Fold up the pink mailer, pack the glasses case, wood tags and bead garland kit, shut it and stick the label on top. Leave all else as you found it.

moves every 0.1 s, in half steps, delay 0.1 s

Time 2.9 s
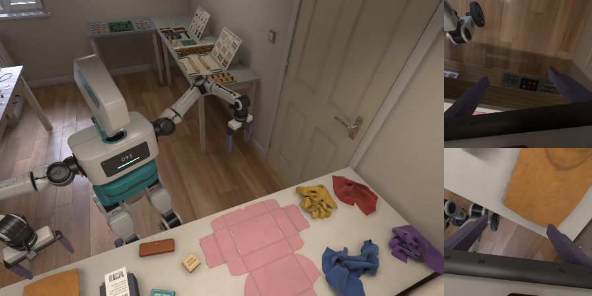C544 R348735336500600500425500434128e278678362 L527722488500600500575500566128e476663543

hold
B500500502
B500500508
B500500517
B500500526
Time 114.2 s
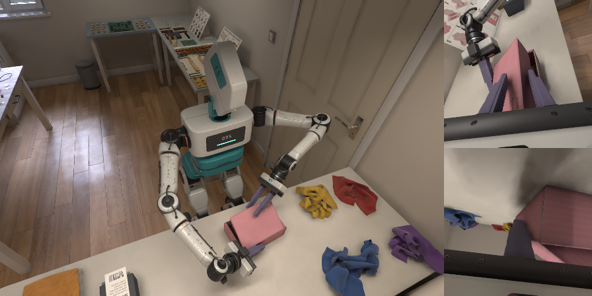C544 R550754363572547552442499581000e453708383 L538734392442557442452533581045e627681485

L496534507496500496533
L489528520
L485524527
L488524522500498500500
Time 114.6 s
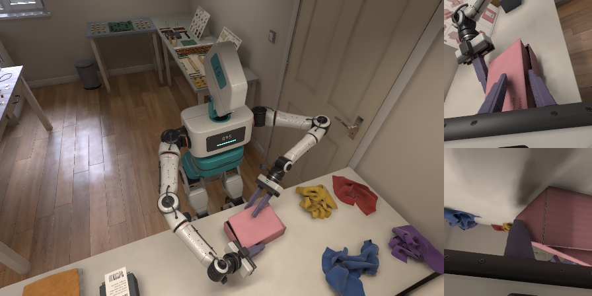C544 R550754363571547552441499581000e453708383 L536740395444557440453537580047e627684486

R493494487 L496528510
R474480461 L499528504
R453464439 L499530504
R436454434499502501500 L499528501e498506493
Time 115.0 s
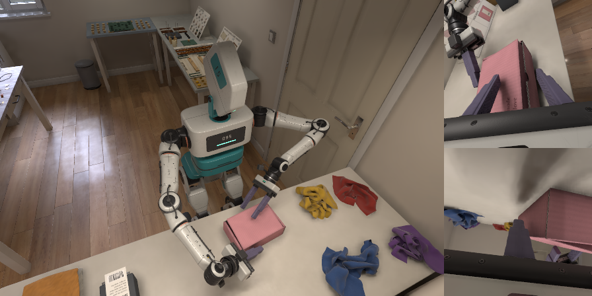C544 R544750356572547552442499581000e456705383 L535746398444557439452538579078e628691487

R426448444499506501510 L500522500e497502492
R413446455500508500508 L501516499e497506494
R409448468501510499510 L500512500e500510500
R413452475500510500500 Le500508500
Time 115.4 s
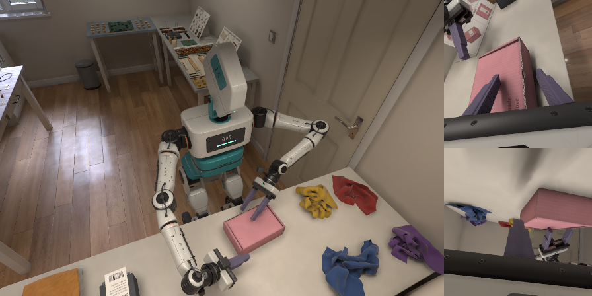C544 R529740346574547548446499584000e449701381 L535749397444556439452538579079e628692486

R432462482500508500500
R464480491
hold
hold
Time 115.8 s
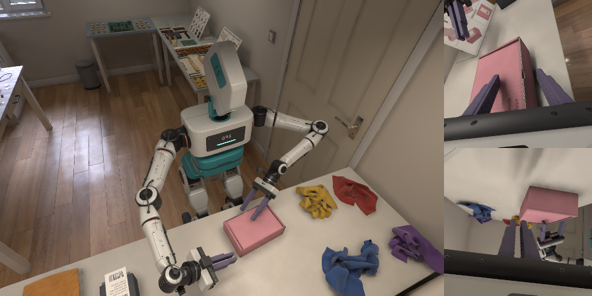C544 R517733343576547544450499587010e435697381 L535749397444556439452539579079e628693486

R501502499
hold
hold
L501510501506500500500
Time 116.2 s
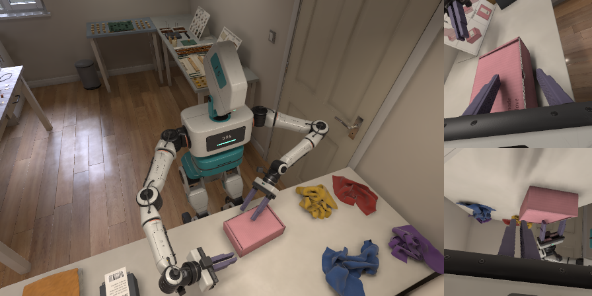C544 R517733343576547545450499586010e435697381 L535749397444556439452539579079e628693486

hold
R500498500 L500508500
R500490500e496488502 L500500500e498490496
R501476499e496474502 L500484500e498474496
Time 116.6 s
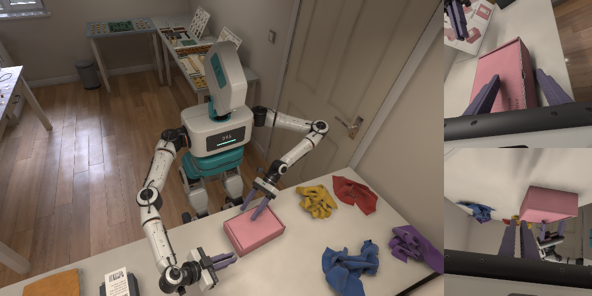C544 R517732343576547545450499586010e435696381 L535749397444556439453538579078e628692486

R500464500e497470500 L500466500e500464497
R500462500e497468503 L500460500e501462499
R499468499e500462500 L500466500e499462499
R500482500e499482501 L500482500e500480497
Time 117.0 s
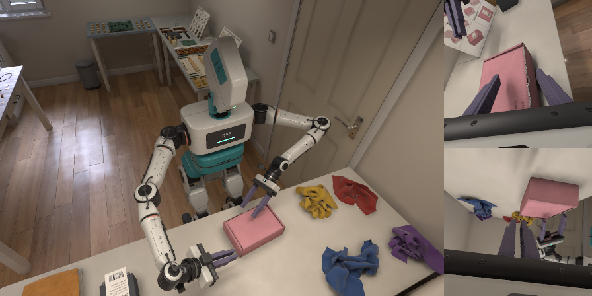C544 R517725343576547545450499586010e435689381 L535741397444557440452537580078e627684486

R500482500e497488503 L500484500e501486501
R500480500e500480503 L501478499e501482501
R500470500e500470503 L500470500e501470501
R500464500e501462501 L500464500e501460499
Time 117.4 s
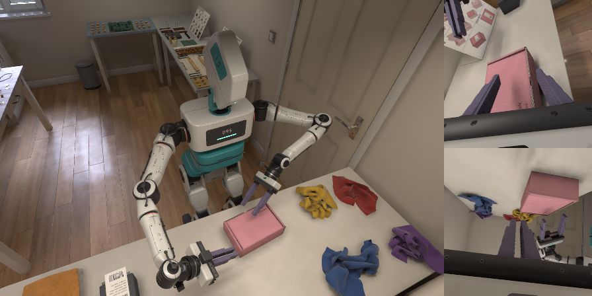C544 R517721343576547544450499586010e435686381 L535737397444557440452537580078e627681486

R500458500e499458501 L500460500e500458500
R500462500e499462501 L500462500e500464500
R500466500e499466501 L500464500e500466500
R500468500e500468500 L500468500e500468500
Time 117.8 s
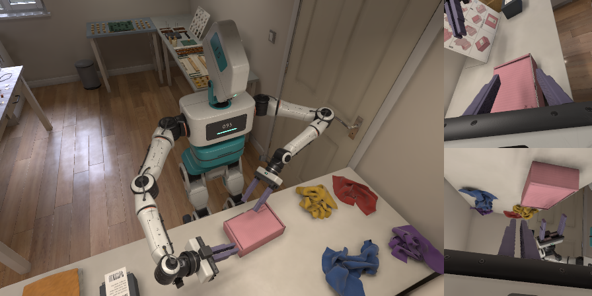C544 R517712343576547544450499586010e435678381 L535729397444557440452537580078e627673486

R500470500e500470500 L500470500e500470503
R500472500e499470501 L500472500e500472503
R500472500e499470501 L500472500e500472500
R500480500e501474501 L500480500e500474497
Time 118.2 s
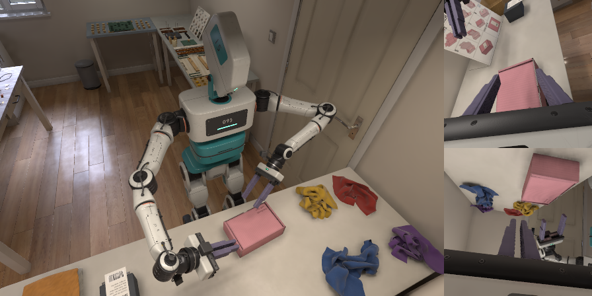C544 R517706343576547545450499586010e435671381 L535722397444557440452537580078e627666486

R500492500e500484503 L500492500
Re501498501
hold
hold
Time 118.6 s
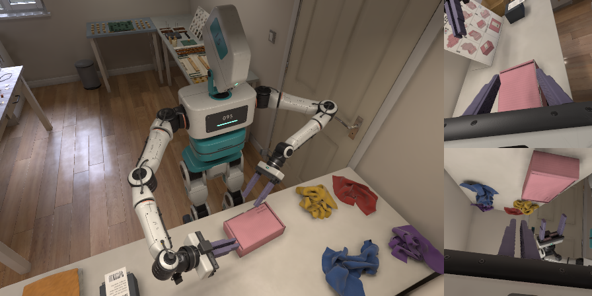C544 R517704343576547545450499586010e435668381 L535721397444557440452537580078e627662486

R462506500514520508503 L520504497517484494491
R421516499529540516505 L539510493534468488483
R388522498539554523500 L544512495539462488500
R378524500544560523508 L547514495541462486475
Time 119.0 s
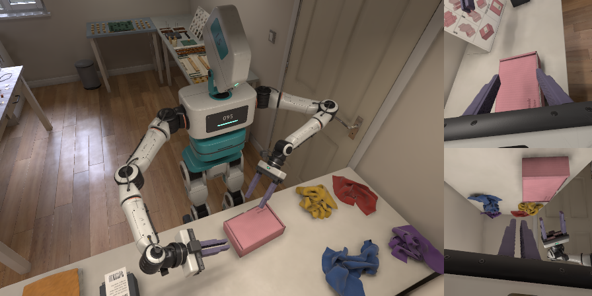C544 R506706343580548536468483593010e422668384 L540722397456569443442527577075e627660483

R377526502547564520500 L548514496542462488500
R376528500550564517503 L547512497542462488492e472458451
R373526500551564513500 L545510499541462486500e468460450
R374526499550564509500 L545510499541462486491e465466450
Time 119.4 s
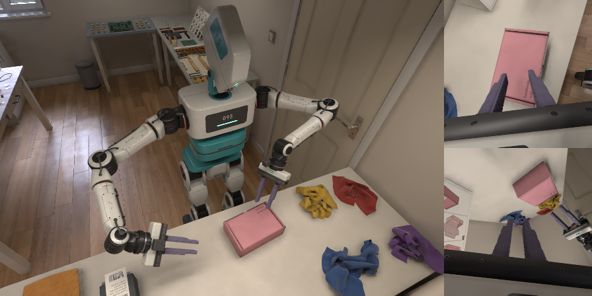C544 R476713343585552511524445580021e389665404 L552725396480590460421510561045e620650471

R376526500548564504500 L547510500541462486500
R374524502550564500505 L547510500541462486492
R373524500549564495500 L544508500541462486500
R374526499549564492503 L540506502536464488500
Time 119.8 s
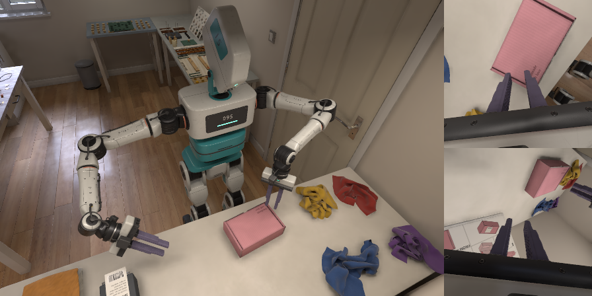C544 R448718343584553488553423535026e376662422 L562727396497599487407502537028e612647461

R374532499548564488500 L523504502522478491500
R373538500546562483503e477488550 L507502501
R373546500545562479500e484496537
R376550500542560476500
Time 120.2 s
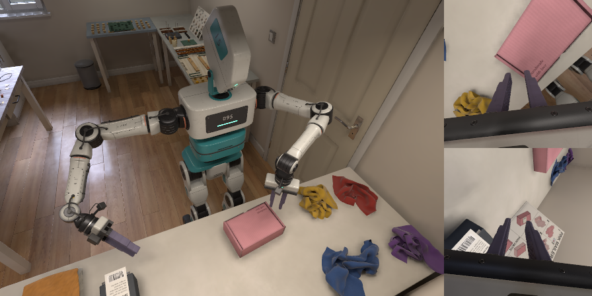C544 R420726343580550467546414479032e372659432 L565728396502600497404502528028e608646457

R388548498538554478500
R408540501531544482500
R448524500517526491500
R483508500507510498503
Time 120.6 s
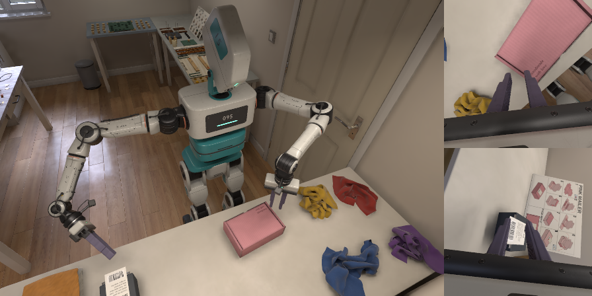C544 R401734343574549453524417450032e371659433 L564728396502600497404503529028e608646457

hold
R501500499
hold
R501500499499498501503
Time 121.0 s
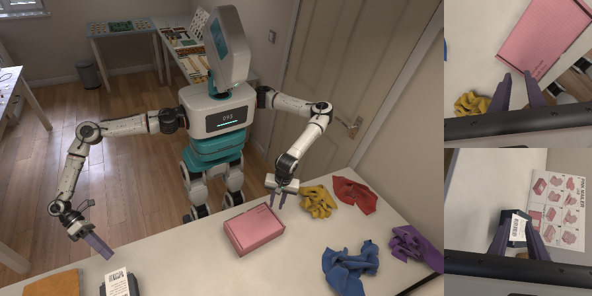C544 R400735342573550453523418448035e371659433 L565728396502600497404503529028e608646457

hold
hold
hold
R506522494486500492500
R508542486471500484496
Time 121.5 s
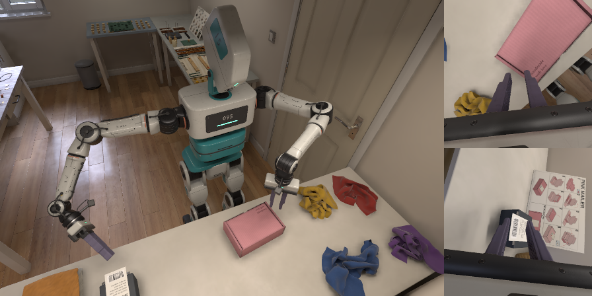C544 R401735342573550453523417449035e371659433 L565728396502600497404503529028e608646457

R508546469466500484500
R512538456467502488497
R517526456476502491500e547558439
R518514464486502495500e528544471 L501500501
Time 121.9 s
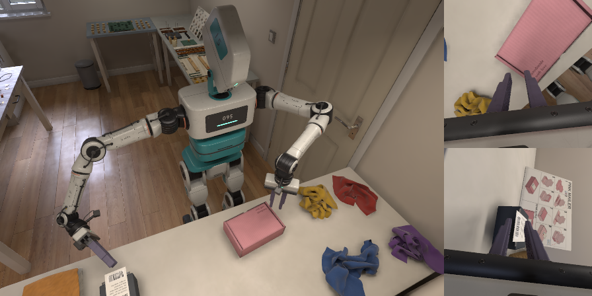C544 R403743336577530444514406469028e380668417 L564728396502600497404503529028e608646457

R509506479e511522488
R504500490500500500472
hold
hold
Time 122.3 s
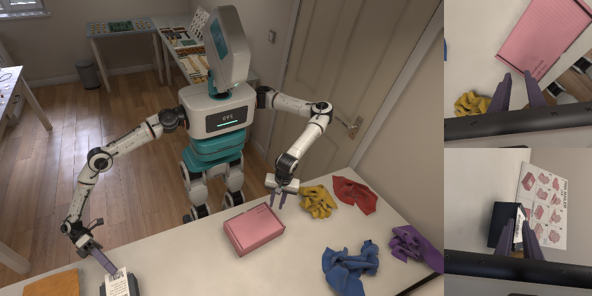C544 R405745331578524442511404475007e384675413 L565728396502600497404503529028e608646457

hold
hold
hold
R499488504
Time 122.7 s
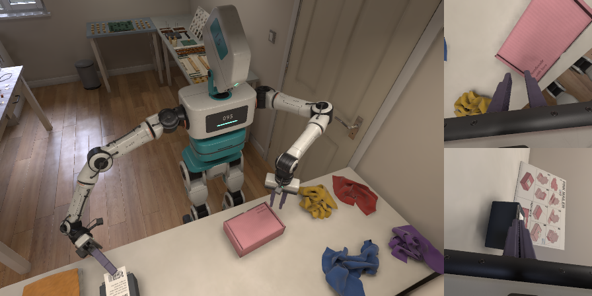C544 R405744331578523442511404476000e384675413 L565728396502600497404503529028e608646457

R496466507
R492444514
R493438521
R508440532
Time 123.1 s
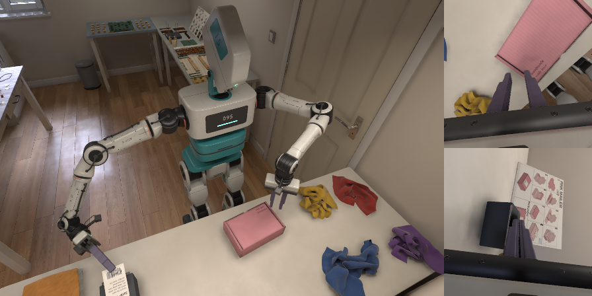C544 R405738333578524442511404475000e379668418 L565728396502600497404503529028e608646457

R531446543
R569466549499498499500e476460563
R604488550 L500500500
R623502548499496499500
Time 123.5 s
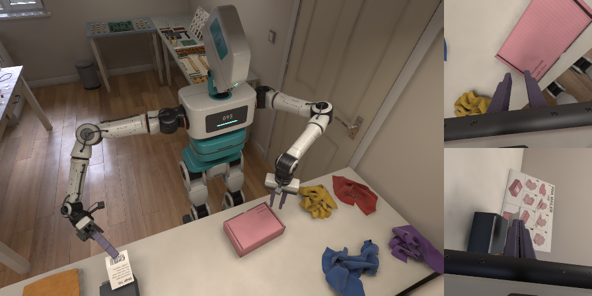C544 R415727343578524442511404475000e371657435 L565727396502600497404503529028e608646457

R623502548
R621502549
R621502549499498499500
R623502548499496499500
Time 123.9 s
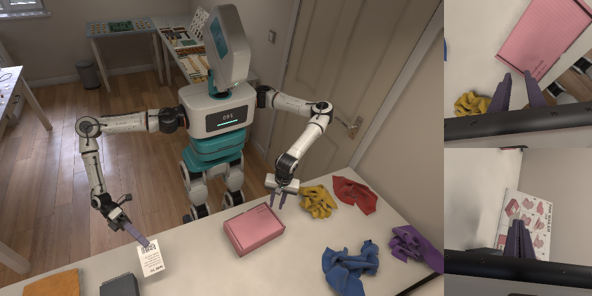C544 R438727352579524443511404476000e370656439 L565728396502600497404503529028e608646457

R623502548
R623502548500496500500
R621500549499496499500
R621500549
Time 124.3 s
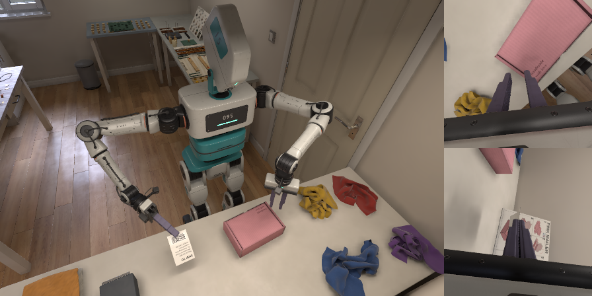C544 R468727363580522444511403477000e372661432 L565728396502600497404503529028e608646457

R621502547497498500500
R621504547499498501500e552536408
R620506548
R619504549500498500500
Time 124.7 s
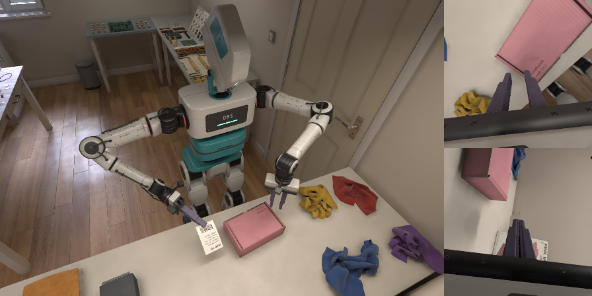C544 R495728374581521446511403478000e383669412 L565728396502600497404503529028e608646457

R619502547
R619504547499498501500e617558412
R616504547499498501500e627554425
R599502539e617540443
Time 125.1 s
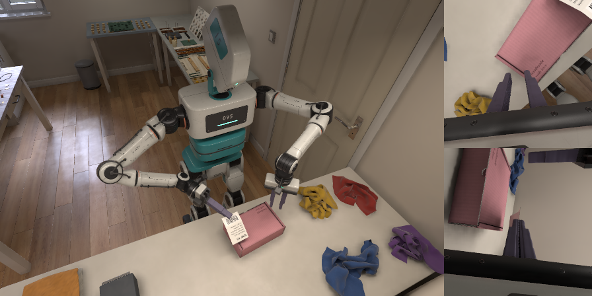C544 R521728385582521446511403479000e408682393 L565728396502600497404503529028e608646457

R576500531500498500500e591528465
R541498517e548514485
Re514504497
hold
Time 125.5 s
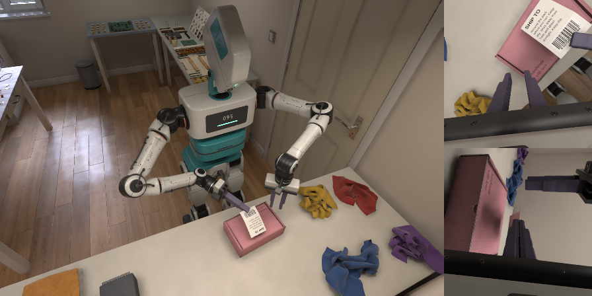C544 R535728390582521447511403479000e420686389 L565728396502600497404503529028e608646457

hold
R499522501
R496542504 L497502497
R494550506 L477510478
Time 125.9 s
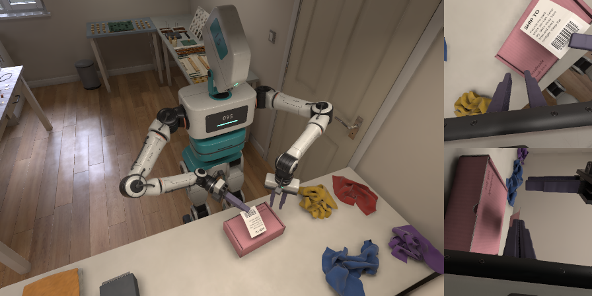C544 R535730390582521447511403479000e420687389 L565728396502600497404503529028e608646457

R495546509 L454518456
R496540507 L438522444
R496532504 L433526439
R497522503 L436534445
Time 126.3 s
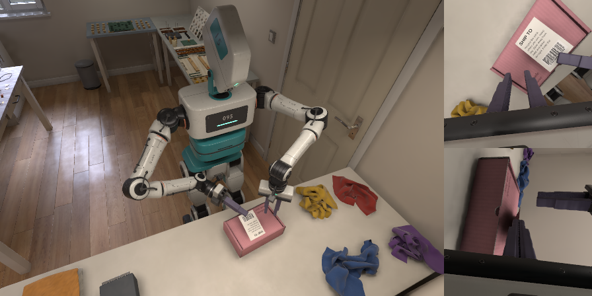C544 R533741392582521447511403479000e421693392 L554732387502600498404502529028e596650445

R500514503 L442542453
R501506501 L455548466
L467548477
R500500500 L484548488
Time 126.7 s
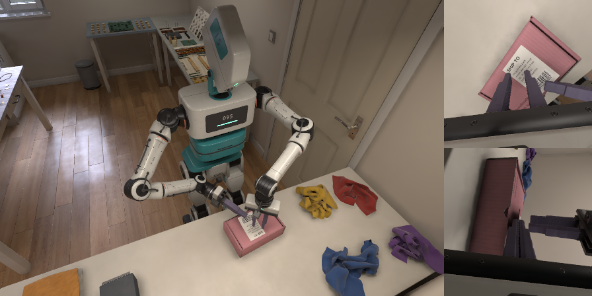C544 R533743392582521447511403479000e422694392 L543741378502600498404502529028e583658438

R500500500500500500514 L496544496
L501526499
hold
L501518499
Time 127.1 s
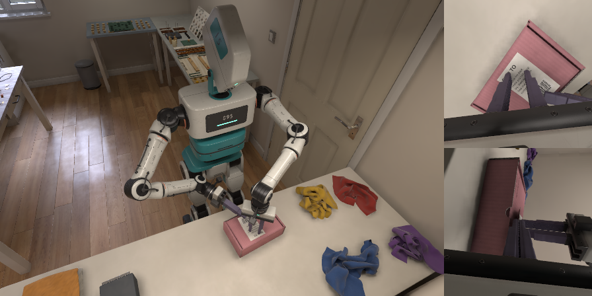C544 R533744392582522447512403479000e422694392 L542746377501600498404502529028e582660438

hold
hold
R496504504
R488500510506498503500
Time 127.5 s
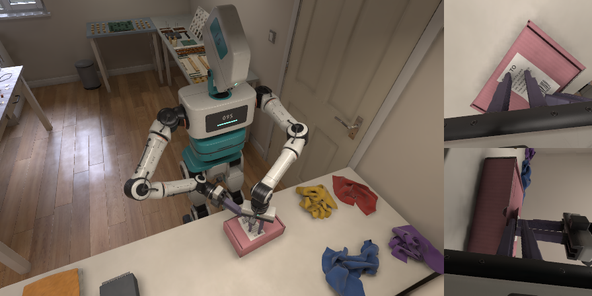C544 R533743392582520447511403480014e422694392 L542746377502600497404502529028e582660438

R475496518513498507500
R465494522516500510500
R465492522517500508500 L500512500
R478496515511500505500 L500494503
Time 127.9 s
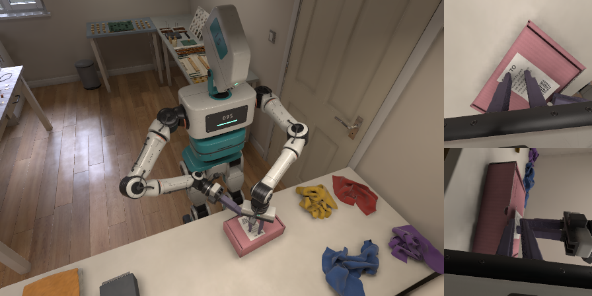C544 R528742396582527449515405473014e417691392 L542746377502600497404502529028e582660438

L496476510
R499500499 L485470527
R500498500500500500500 L474480547
R500500500 L472500553
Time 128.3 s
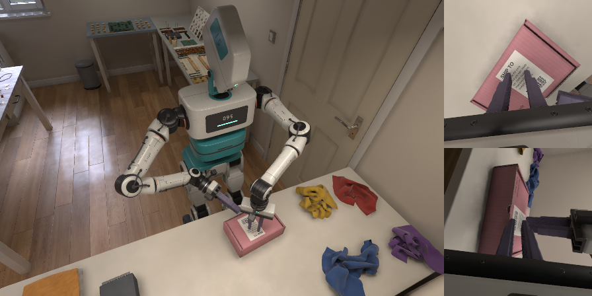C544 R526741397581532451517407468014e414689393 L540743380502600497404502529028e584657439

L476516546
L487532529
L496538510
L499528501
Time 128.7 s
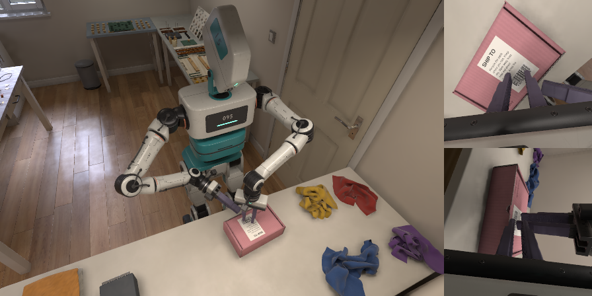C544 R526741397581532451517407468014e414689393 L535745389502600497404503529028e587657440

hold
hold
hold
hold
R481488482513492501506 L500486500
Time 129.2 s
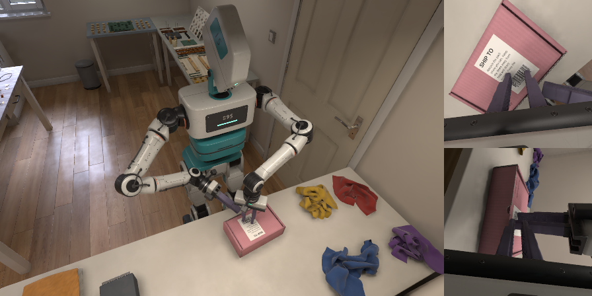C544 R526741398581532451517407468014e414689393 L535747389502600497404502529028e587658440

R462472464524484501514 L503456503500500500506e504464504
R449462457531480499500 L519426509e522448515
R447458460535478501522 L542422523500500500515e546454530
R445456459537478499500 L569438535e562462542
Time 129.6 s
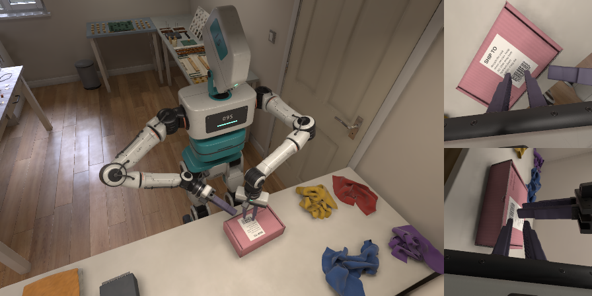C544 R517735390585540467522414454036e393669401 L538736391502600497404503529028e592649443

R447456457537476499507 L584458542501500499525e572472555
R444458458537476499500e456482552 L589468546e572480560
R444458460535476501507e474494533 L590468544501500501510e570482566
R445464465533478501500 L590470544
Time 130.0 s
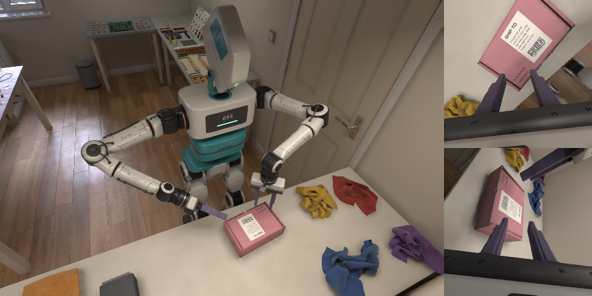C544 R507727381589544490529427439043e383664411 L553727399502600496404503528053e604645453

R457464467528480499500 L587470545503500500507
R476476482517488500500 L580472540
R493492496 L567476534
L539486520
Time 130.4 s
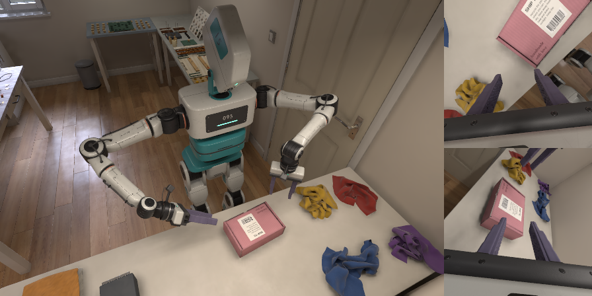C544 R497719375589545511538441429050e382663412 L574720409501600497404502529070e619643472

L513496507
hold
hold
hold
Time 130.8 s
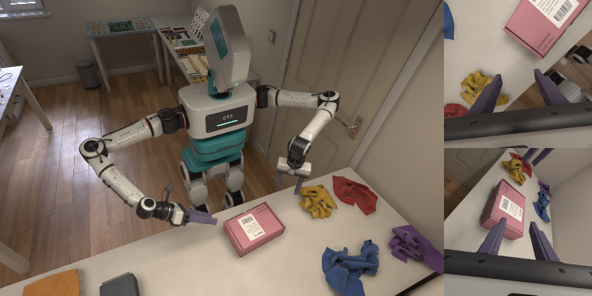C544 R497719375589545511539440430050e382663412 L577719411501600497404502529070e620642473

hold
R501500501
hold
hold
hold
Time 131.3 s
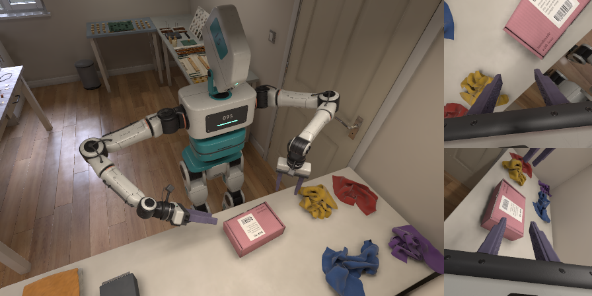C544 R497719375589545511539440430050e382663412 L577719411502600498404502529070e620642473

hold
hold
hold
hold
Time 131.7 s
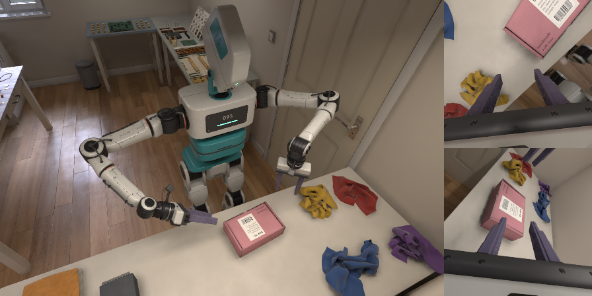C544 R497719375589545511539440430050e382663412 L577719411502600498404502529070e620642473

hold
hold
hold
hold
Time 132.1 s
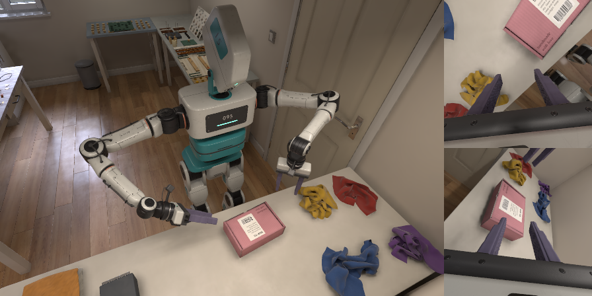C544 R497719375589545511539440430050e382663412 L577719411502600498404502529070e620642473

done
